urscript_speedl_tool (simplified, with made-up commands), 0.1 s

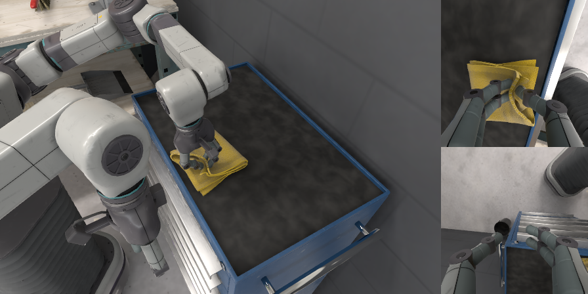R -98 473 199, 8 99 -11, -56 13 82, 38, tips 0 -28 145, 12 27 147, -12 27 147. L -27 582 478, 16 98 11, -81 20 -56, 2, tips 0 9 144, 12 -10 145, -12 -10 146. Camera 1605, 2 74 67, 100 -3 0

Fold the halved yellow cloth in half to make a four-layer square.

right: speedl(in_tool([0.000, 0.000, 0.000, 0.00, 0.00, 0.00]), a=5)
right: rq_move(178)
right: set_thumb([0.000, 0.000, 0.000])
right: set_index([0.000, 0.000, 0.000])
right: set_middle([0.000, 0.000, 0.000])
left: speedl(in_tool([-0.002, 0.010, 0.032, 0.00, 0.00, 0.00]), a=5)
left: rq_move(255)
left: set_thumb([0.000, 0.000, 0.000])
left: set_index([0.000, 0.000, 0.000])
left: set_middle([0.000, 0.000, 0.000])
